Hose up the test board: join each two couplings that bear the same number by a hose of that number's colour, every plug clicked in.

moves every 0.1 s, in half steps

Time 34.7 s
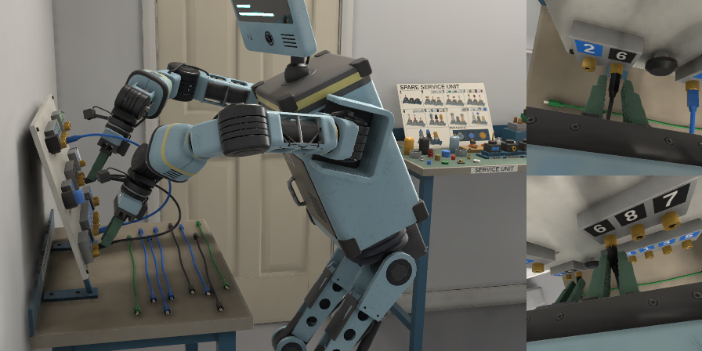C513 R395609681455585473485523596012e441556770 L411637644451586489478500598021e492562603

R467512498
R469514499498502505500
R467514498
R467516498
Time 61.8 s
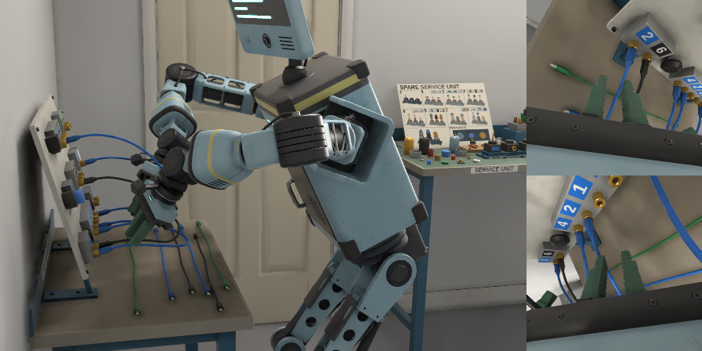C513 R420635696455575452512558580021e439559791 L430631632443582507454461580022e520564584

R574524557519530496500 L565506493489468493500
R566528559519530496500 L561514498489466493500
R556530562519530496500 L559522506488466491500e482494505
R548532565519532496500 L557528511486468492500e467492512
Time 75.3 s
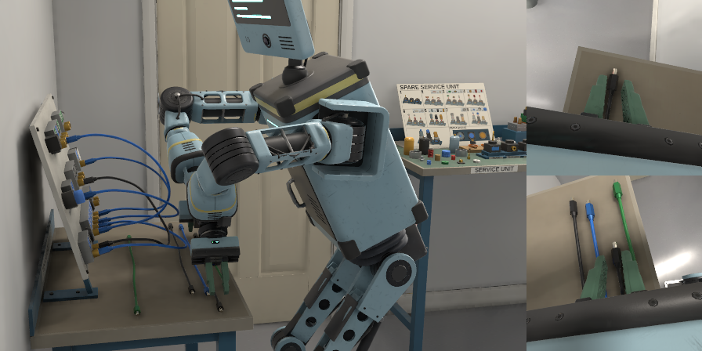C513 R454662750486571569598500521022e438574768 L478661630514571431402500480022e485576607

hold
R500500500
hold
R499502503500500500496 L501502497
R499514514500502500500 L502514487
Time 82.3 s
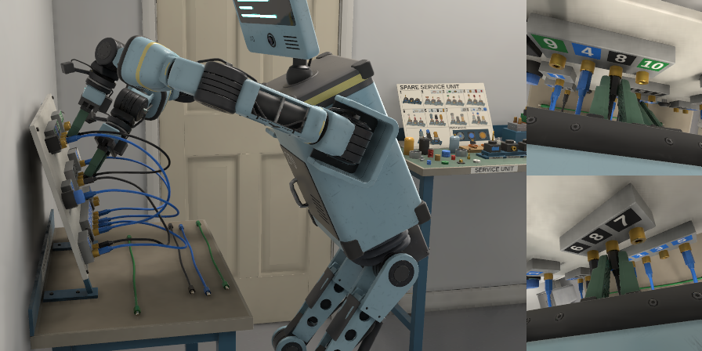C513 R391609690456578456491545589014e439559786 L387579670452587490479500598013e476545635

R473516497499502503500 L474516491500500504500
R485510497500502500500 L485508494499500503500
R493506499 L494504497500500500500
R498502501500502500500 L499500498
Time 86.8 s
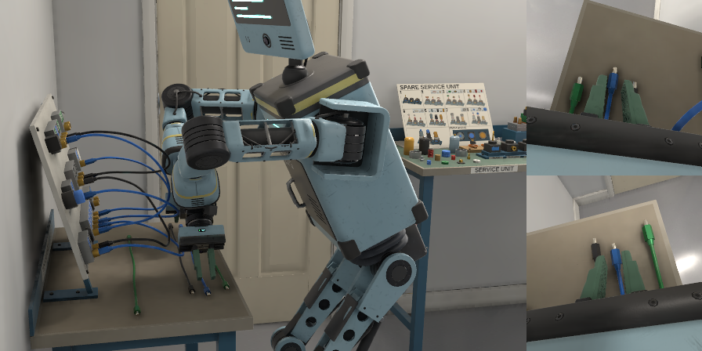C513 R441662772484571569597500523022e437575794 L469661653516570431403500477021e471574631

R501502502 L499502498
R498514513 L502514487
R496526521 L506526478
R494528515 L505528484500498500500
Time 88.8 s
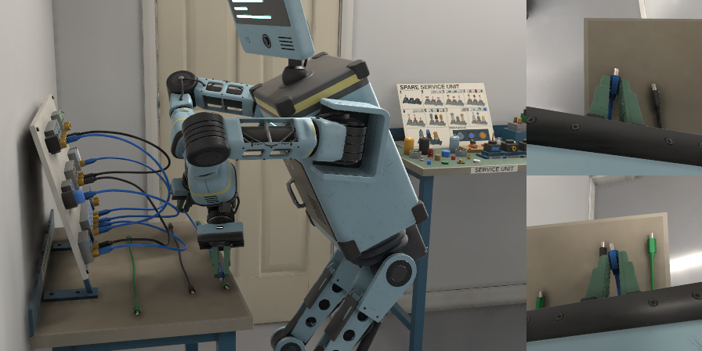C513 R440654774468578554590507543014e440566803 L478658653504569428401509504014e471572631

R471462498484470504500e523478572 L494466538499536487500
R466466496482470505500e529494580 L491468549499534487500e486476549
R463468496482468505500e534504584 L485468563499534487500
R460470495480468505500e543516588 L480470574499536487500
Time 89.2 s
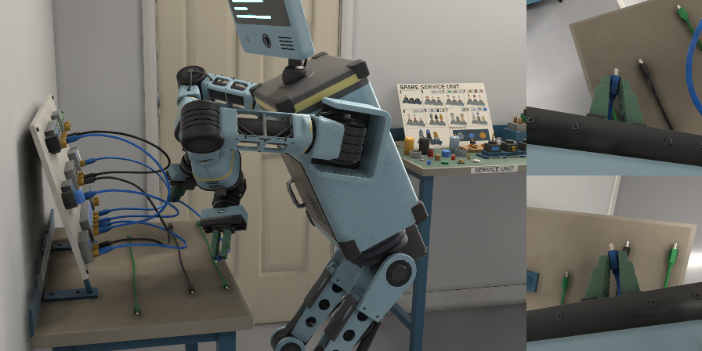C513 R433646773455583534577517561014e446563820 L475651665491570429407519530014e468567641

R461474492480468505500e546518585 L476474580499536487500
R462476489481468506500e545508571 L470474586500534488500
R467480486482468505500 L462478583500534488500
R470480483481468504500 L455480578499534489500
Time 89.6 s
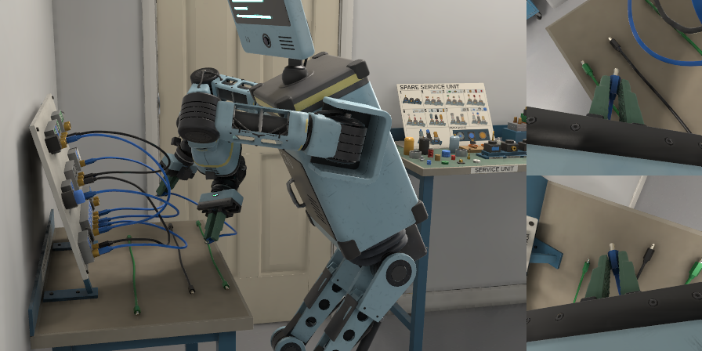C513 R425641771447584510560529575014e455565836 L468646683480571432420528553014e466564655

R475486480481468504500e544522553 L447486576499534487500
R478490478480468505500e543530547 L438490574499536487500
R481494474480468505500 L433490568500536488500
R482492471482468505500 L429490561500536488500
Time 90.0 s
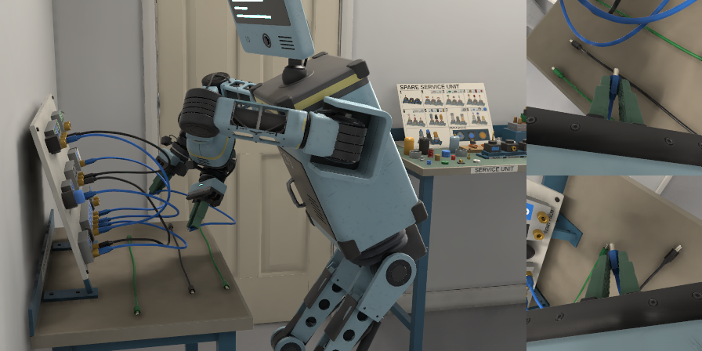C513 R420639766445582484539542582014e464569846 L455643698470573438440535571014e466563665

R482492471481468504500 L427492550500536488500
R479490471481468504500 L424492541500536488500
R477490472481470504500 L423490530500536488500
R474490471481470504500 L421488519500536488500
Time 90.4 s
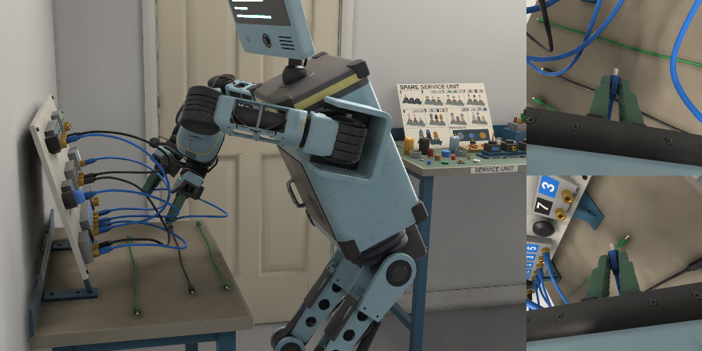C513 R415637759449577460519554582014e469571850 L438641706461576447464540584014e467562668

R466490469483472503500 L414488507500536488500
R455492466486474503500 L406488500500534488500
R440496463488478502500 L398490494500528491500
R431500463490484503500 L397494492501520493500
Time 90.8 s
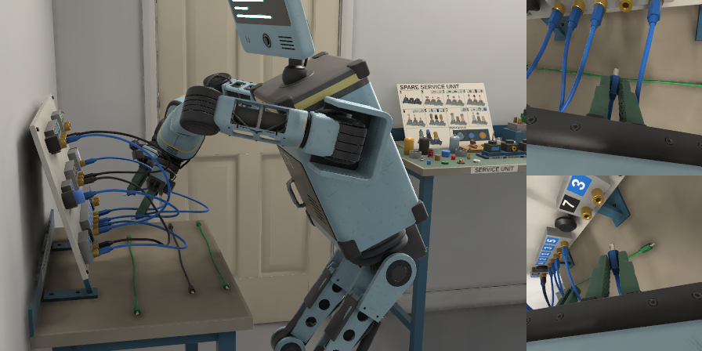C513 R404635752456570444503563577014e465570847 L417639706457579457487542590014e467561665

R439504470494492501500 L416496490500512496500
R456504479 L445498492
R478502489 L473500497
hold
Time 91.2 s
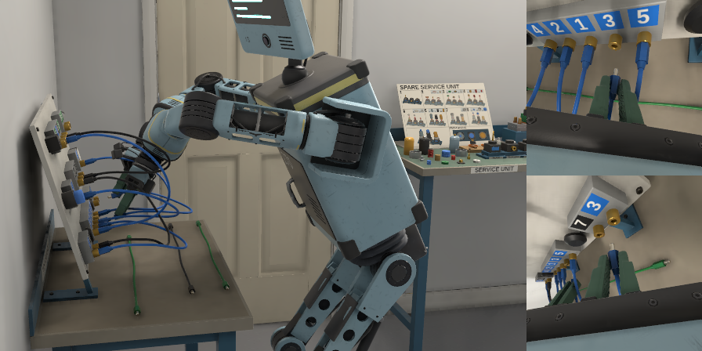C513 R396636748457569442501565576014e458569840 L406639705457580458491542590014e466564666

hold
R501500502500498500500
hold
hold
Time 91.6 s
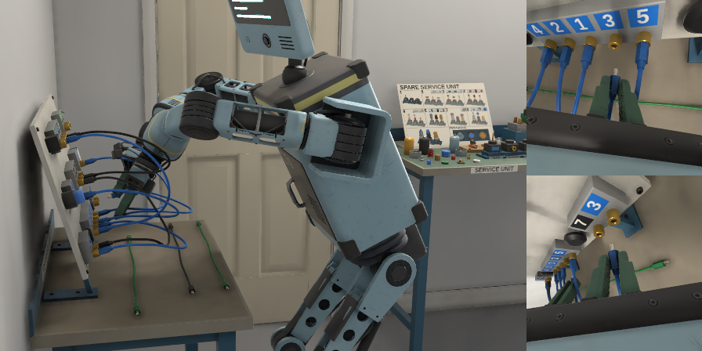C513 R396636748457569442500565576014e459569840 L406639705457580458491542590014e466564666

hold
R490502510 L492490493500502500500
R481504520498500501500 L481482488
R477504513 L477488488
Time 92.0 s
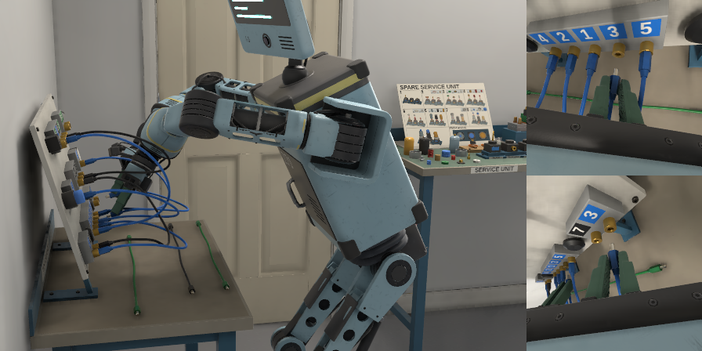C513 R394637750457569441500565576014e459569841 L404636703456580458492542590014e466563665

R478506501 L478500494
R478506494 L479506496
R479504496 L479506496
R479502496501500502500 L479504496
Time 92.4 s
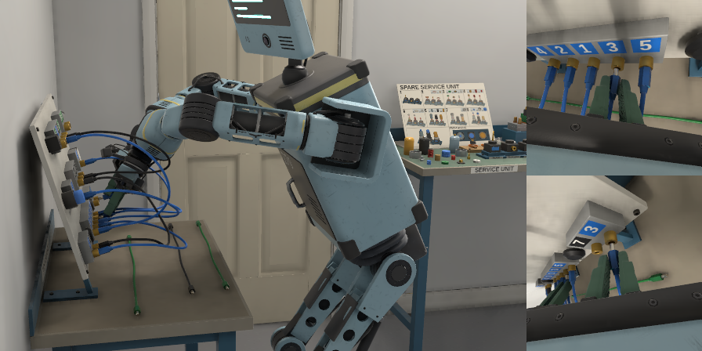C513 R389638750457569441500565576014e457569838 L399637702456580459492542590014e466565666

R476502495 L476502495501500502500
R476504495 L475502493
R474504494499502503500 L474502491500502504500
R471506493 L472506491
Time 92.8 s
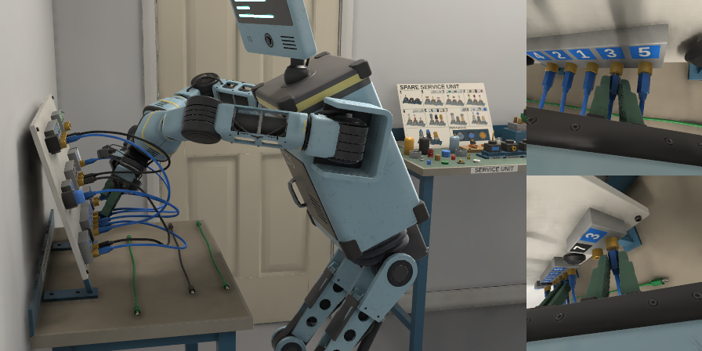C513 R387638749457569442500564577014e455570836 L398638701457580459492542590014e466567667

R468508493 L466508489
R471510493 L466510489
R470512492 L468510488499502507500
R467514491 L467512486
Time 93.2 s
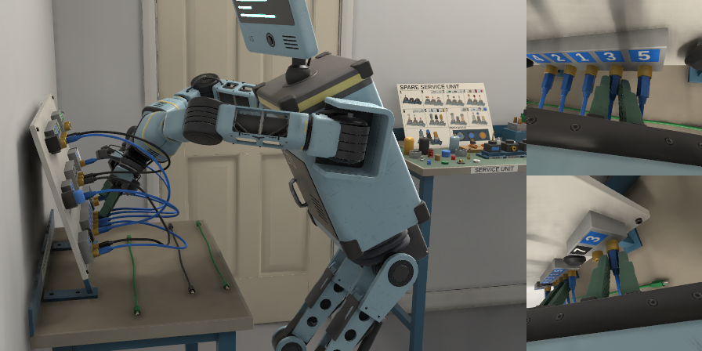C513 R386638749457569442499565576014e454570835 L397638701456580458492542590014e466569668

R467516491 L465514487
hold
R469516490 L468514488
R478512494 L476510490
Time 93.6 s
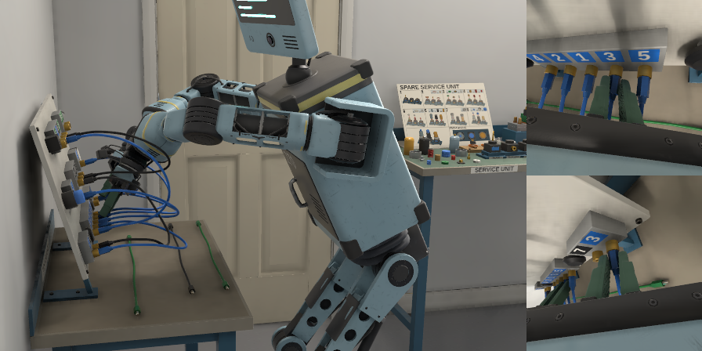C513 R386638749457569441499565576014e454571835 L397638701456580458491543590014e466569668

R489506497499502503500 L488504495501502502500
R496504498500500500500 L494502497
R499500498 L499500498
R499500498 L499498498500500500500
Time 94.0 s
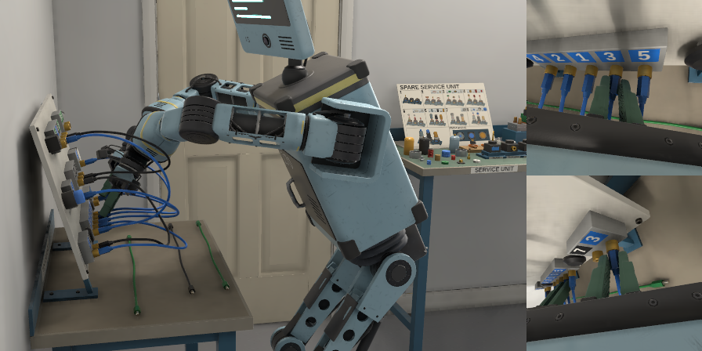C513 R386638749457569441499565576014e455570836 L397638701456580459492542590014e466567667

hold
hold
R501500497500500500510 L499498498500500500510
R502500499500500500508 L499498498500500500508
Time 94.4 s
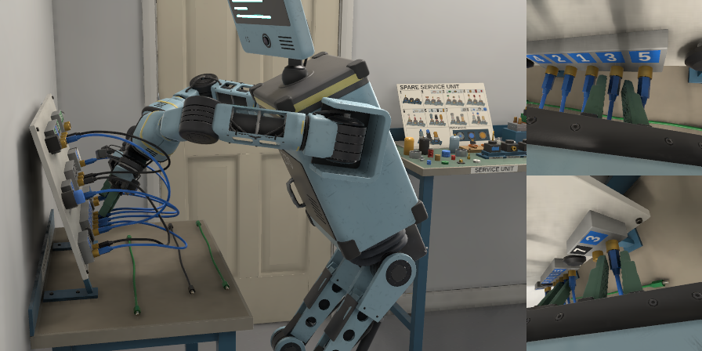C513 R386638749457569441499565576022e455570836 L397638701457580459492542590024e466567667

hold
L501502502
R501500502 L504500502
R514490513500502500500e512488514 L518488508500498500500
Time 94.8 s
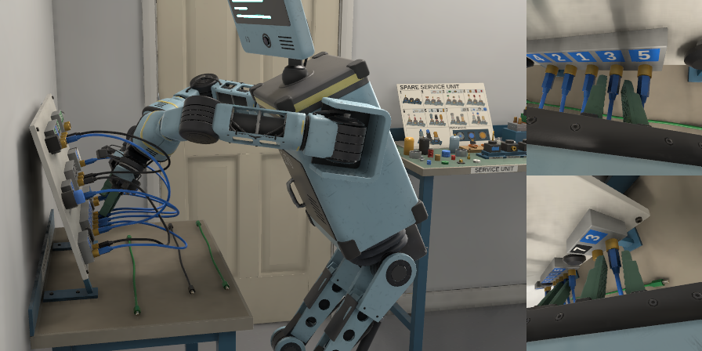C513 R387638749457569441500565576022e455570837 L397638701457580459492542590022e466567667

R533480525502504499500e526486529 L540474514499496503500
R549480539508512498500e543502547 L568468519501486506500e506458499
R558488550512520498500e550514552 L590472520500476509500
R549498550515526498500 L593480514499470510500
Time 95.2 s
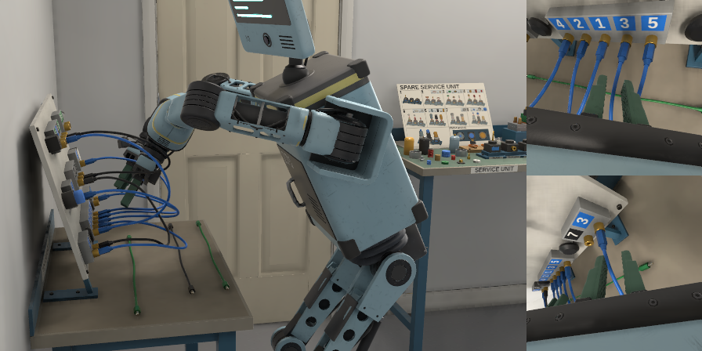C513 R398634758452573451509560580022e463570846 L413631706457578453478541588022e467559667

R543516544518530495500 L593500507500466509500
R538522538518532495500 L587506499501464511500
R538522534518532495500 L581506493500464512500
R538526531519530496500 L578510488500464512500
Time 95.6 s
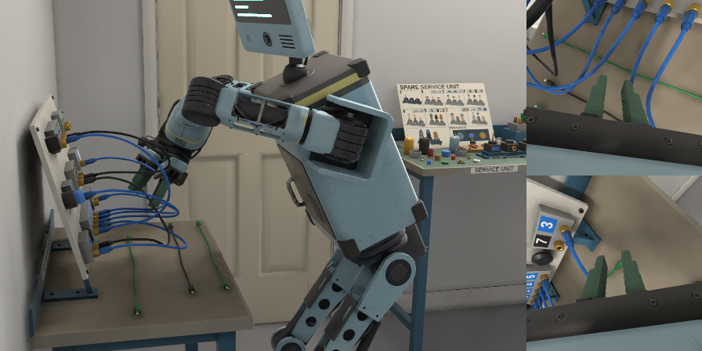C513 R406639767446580473530548583022e467572849 L432632705464574443453538580022e468557668

R539528528519530496500 L578514483500466512500
R540532526518532495500 L574518476500466512500
R542534522518532495500e471504473 L568522471501464511500
R543536519519532496500e464502470 L565526465501464511500
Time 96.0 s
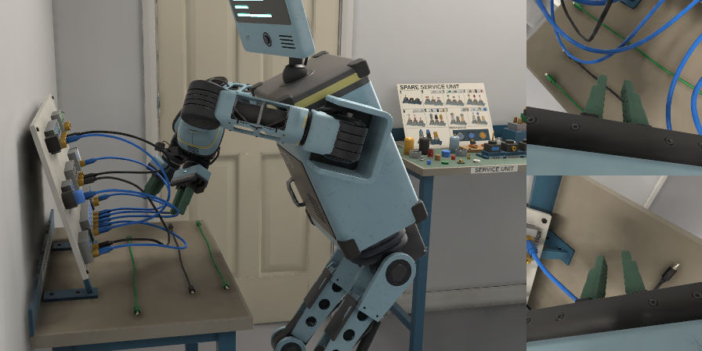C513 R415646772445584498550535579022e463573845 L447636700473572436430532564022e467558668

R543536519519532496500 L564526459500464512500
R544536517519530496500 L561528454501464513500
R545536514518530495500 L557530450501466513500
R545538511518532495500 L554536444500466512500
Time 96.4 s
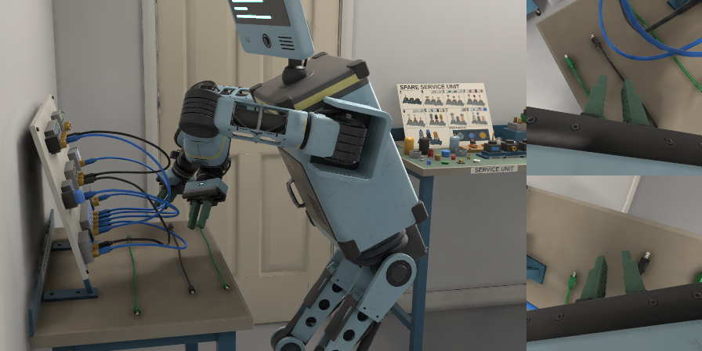C513 R425654776450584521569524569022e455576836 L460642689484570430414524544022e466563663

R543538508518532495500 L549538440501464511500
R544538505519532494500e459526436 L543538434501464511500
R543536503519532494500e462520432 L538540430500466512500
R540530502519532496500e468524435 L531542429500466512500
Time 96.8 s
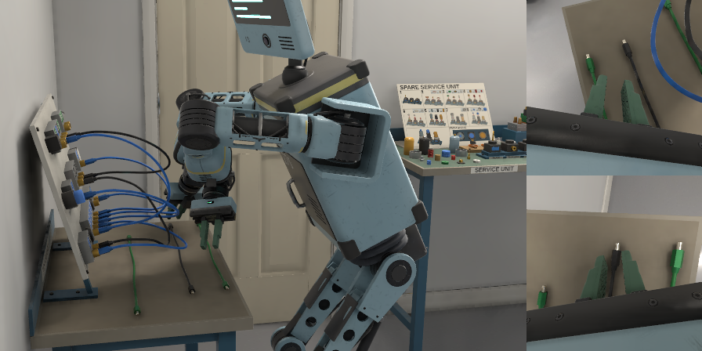C513 R435662777461581544584512553022e446582823 L470651675496569428403515520022e466568653

R535524501519530496500e476530442 L522540433501466513500
R528518500518530495500e483530450 L509540435501466513500
R517508497516530496500e486522455 L493536439502466512500
R496498493516528496500e485502453 L468530444501466511500
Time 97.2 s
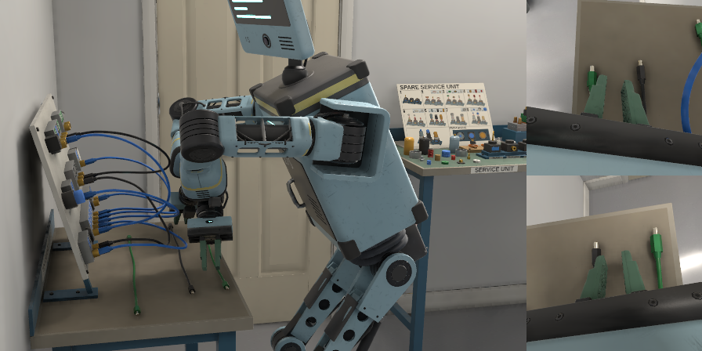C513 R440665777476575562594503533022e442588811 L470659661509570429400506494022e468572641

R473488488514524497500e483480454 L447520454500468512500
R464484488510516497500e485468458 L444508470500474509500
R467488491505510497500e491476475 L454502484501484506500
R479490496 L472498495
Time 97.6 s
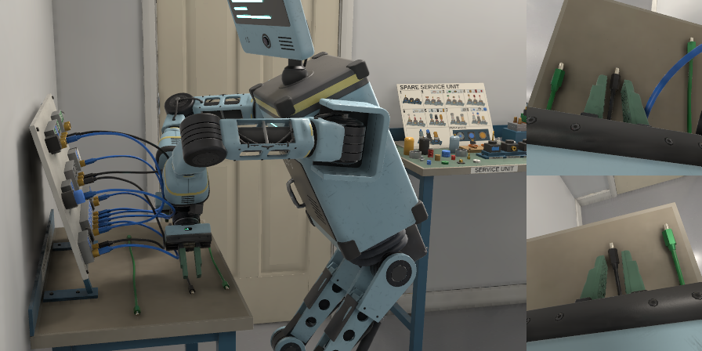C513 R433662774484571569597500522022e439583803 L460661655516571431403500477022e469573635

L490498499501498502500
hold
hold
R495514512 L504516486
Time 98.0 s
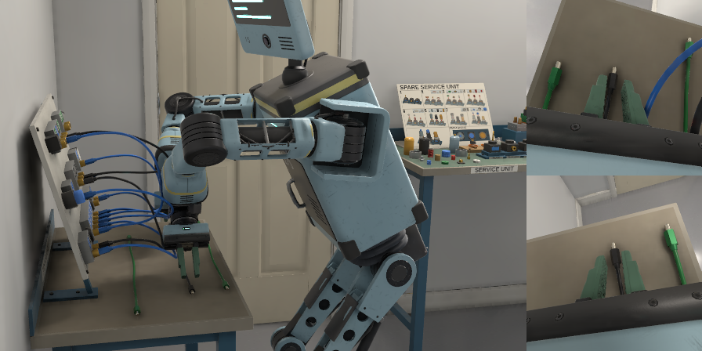C513 R432662775484571569597500523022e439583803 L459661654516571432403500477022e469573635

R493530525 L507530475
R496532518 L506532483
R498524505 L502524495
R500516500 L500516500
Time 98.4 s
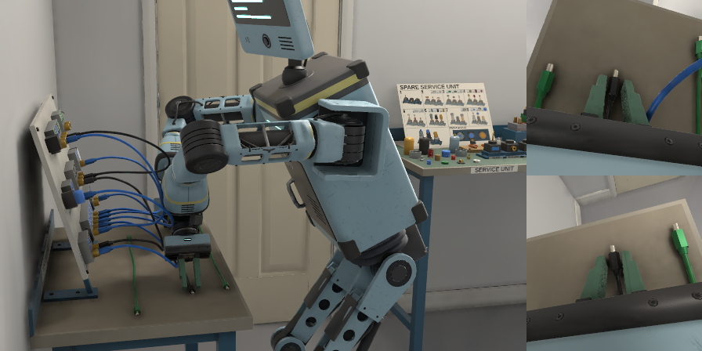C513 R432668778484571569597500523022e439585804 L460667651516571431403500477022e470577634

R499510498 L500510500
hold
R500502500
R500502500500500500479 L500502500500500500479
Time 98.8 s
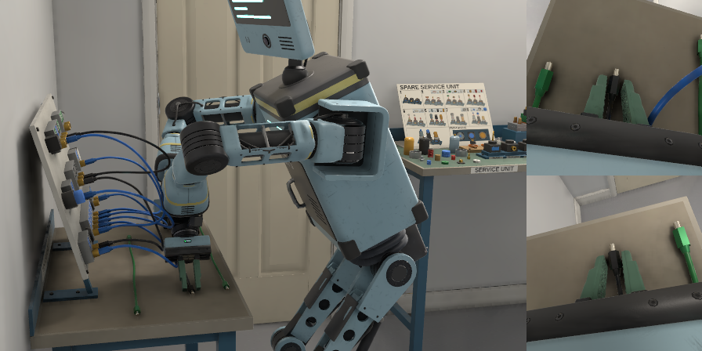C513 R431669778484571569597500523021e439586804 L460668651516571431403500477020e470578634

hold
hold
hold
L500500500500502500500
R504504500497494499500 L513496502502510499500
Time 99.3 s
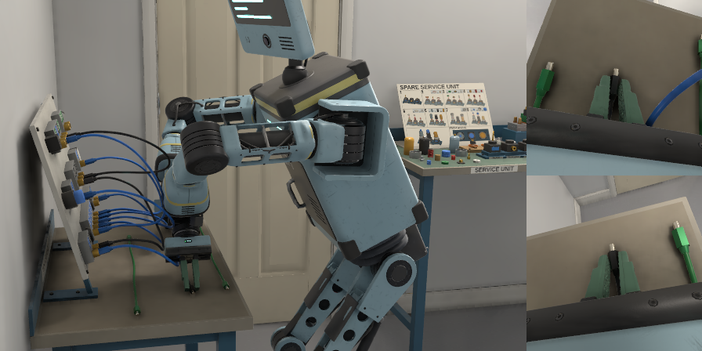C513 R432669778484570569597500523014e439586804 L461668651516571431403500478014e470578634

R511502499495484498500 L526490506503518498500
R515494503492474498500 L535476513502526496500
R515484510491468496500 L536462519504532495500
R507470512490464499500 L530452524505534497500e501454506
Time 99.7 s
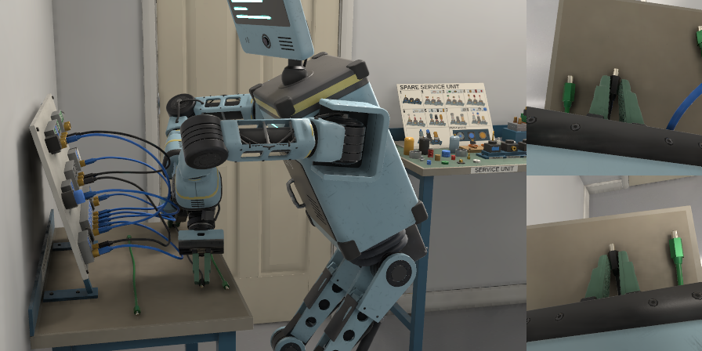C513 R434667778473574562592500540014e440583809 L467663654504573431400502496014e470573633

R502460512492464498500 L523448528505534497500
R493452508492464498500 L513442536504534495500
R485444506492464498500 L507436544504536495500
R477434499492464498500 L499428556504536495500
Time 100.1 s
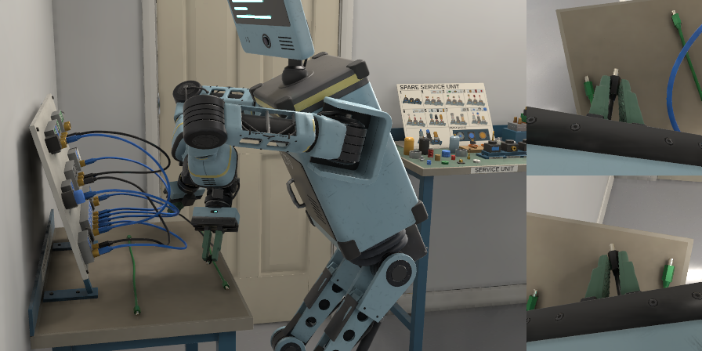C513 R433657780459578547577503563014e445573820 L470650662488575436403504523014e470562636

R472430495492464498500 L492424562505536497500
R467428491492466498500e542468566 L483424567507538496500
R466432485492466498500 L479424572506538494500
R471442477492464498500 L470428577505538497500e511448531
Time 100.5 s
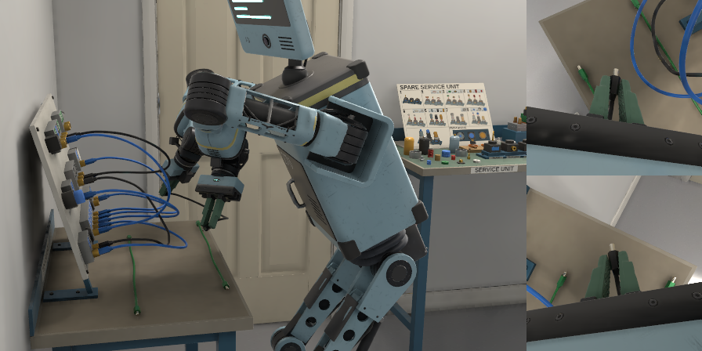C513 R426641778451582529558506581014e453565833 L467633677473579445414506550013e472550642

R473452469492464498500 L459434578505538497500e510454526
R478464462491464496500 L453442579507536496500e509466525
R484476456491464496500 L446448579507536496500
R489484451490462499500 L439452578505536497500
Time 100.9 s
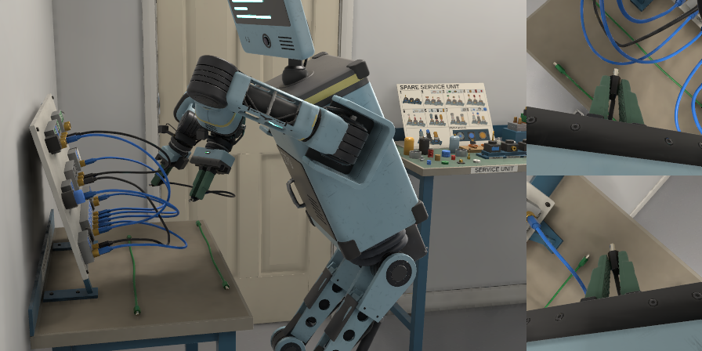C513 R421633770447584509534511594014e458561838 L457620694462582458431505572013e474542647

R488490450490462499500 L432456575505536497500
R485496444492464498500 L422460569505538497500
R480502440492464498500 L412464556506538499500
R474508439492466498500e485498481 L401472536508534498500
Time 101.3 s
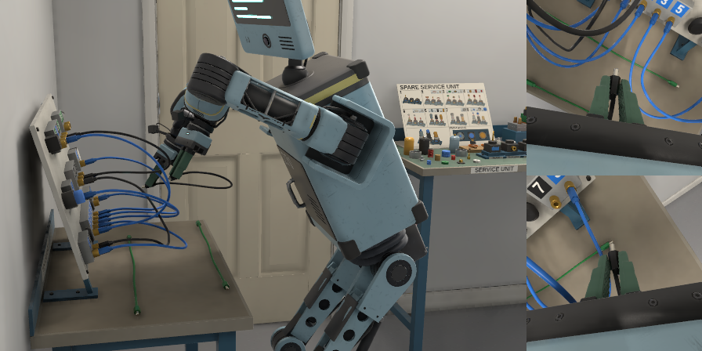C513 R418632758448585489507517598014e457562837 L441611709454584472453504588013e474542651

R468512440492472498500e480498477 L394482516505532497500
R462514446494478497500e476504470 L391490498506528499500
R456516451495482498500e475502464 L390496484504522500500
R449514455496486500500e474502462 L391496474503516501500
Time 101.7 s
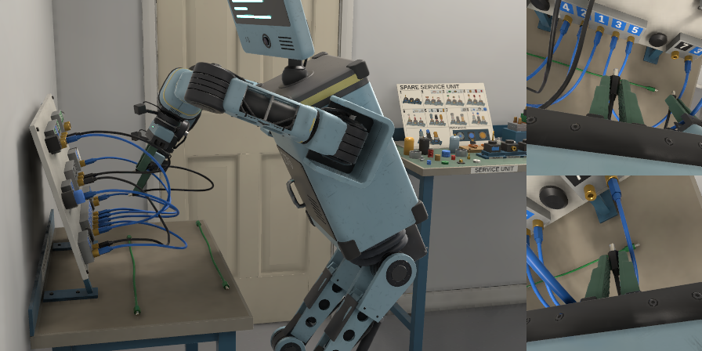C513 R410635746453585476489522597014e452562830 L417608710452586485472501596013e472547647

R443512461497490499500 L396496471502512499500
R449510471 L418498473
R464508481 L444502479501502502500
R482500492 L473502488
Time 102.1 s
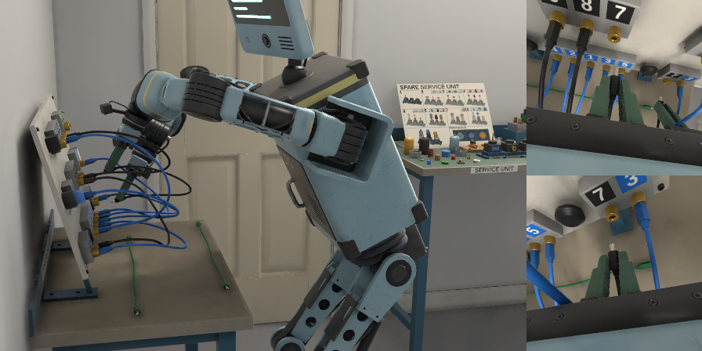C513 R399637739454585472485523596014e447563823 L399608704451587489478500598013e470552647

L493500495500500500500
hold
R500502500
hold
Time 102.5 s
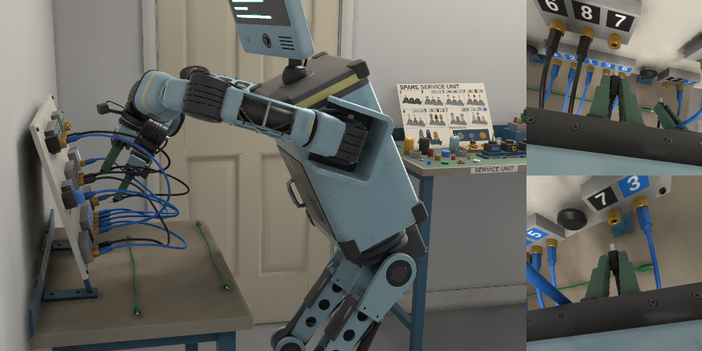C513 R399637739454584472485523596014e447563823 L399607704451587489478500598013e470552647

hold
hold
hold
R490496510500498500500 L491496489
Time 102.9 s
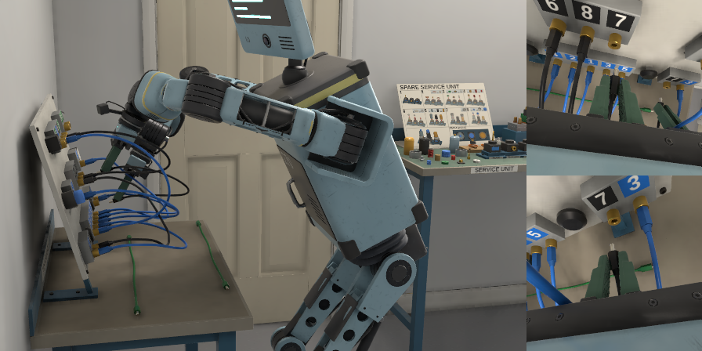C513 R399637739454585472485523596014e447563822 L398607704451587489478500598013e470552647

R478494517500496500500 L484492479501500497500
R474498510 L478496482
R475504500 L476504490
R479506496 L478506494
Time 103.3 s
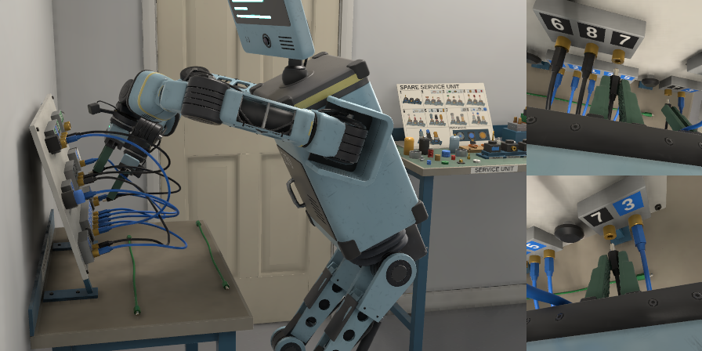C513 R393637741454584472483523596014e447563823 L394607700453587489478500598013e470553647

R481506495 L479504496
R478504494 L478504494499502503500
R474502494 L475506493
R476502495498500501500 L477506492499500503500
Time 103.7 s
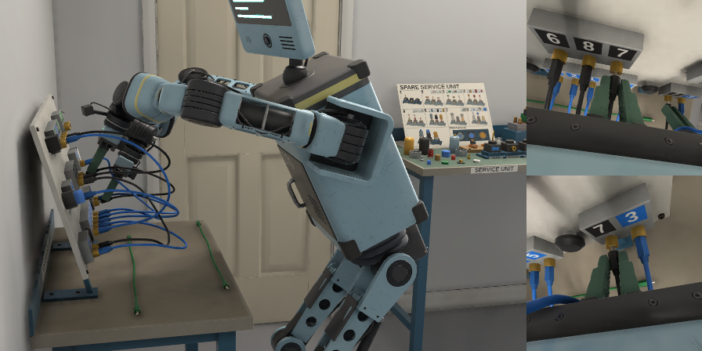C513 R390638740455585472483523596014e446564821 L390608699452587490479500598014e469555649

R474504494 L474506491
R469506494499502503500e494496485 L469508490
R467508494e493496483 L466512489
R464512493e494506490 L465514487
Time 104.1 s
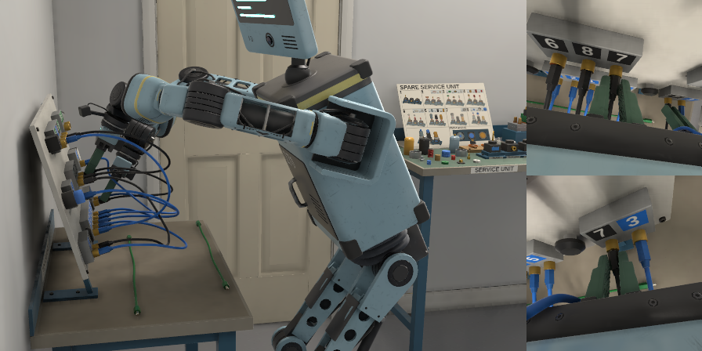C513 R388639740455584472483523596014e445564819 L389609699453587489479500598014e468556651

R467512494498502504500e495508491 L468516488499500507500
R467514494e495508491 L465516487
R467516494 L465518487
L465520487
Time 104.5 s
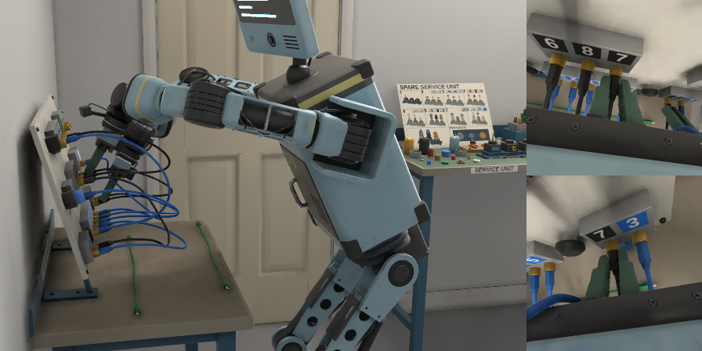C513 R388639740454584471483524596014e445564818 L389609699451587489479500598014e468557651

R468516493 L468518488
R479512496 L477512492501498502500
R489506497500500500500 L488506495
R495502498 L495502498500500500500
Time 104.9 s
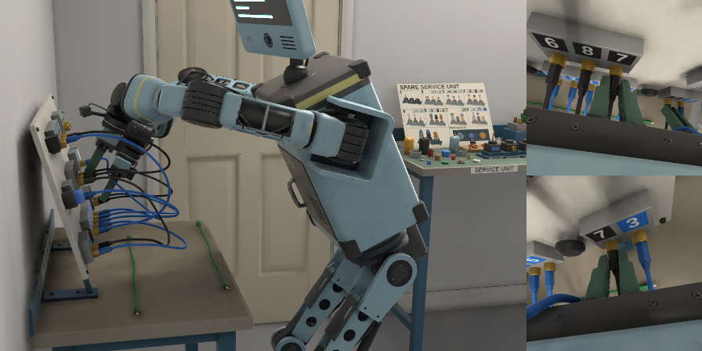C513 R388639740455584471483523596014e445564819 L389609699452587489478500598014e468556650

R500500500 L500498500
R500500500
hold
hold
R500500500499500498510 L500498500500500500510
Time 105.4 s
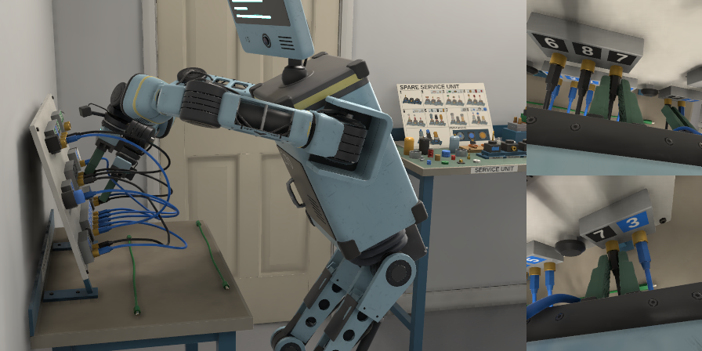C513 R388639740454584471483523596014e446564820 L389609699452587489478500598014e469556649

R502500499499500498508 L502498499500500500508
hold
R500500500 L500502500
R507494505 L511494503
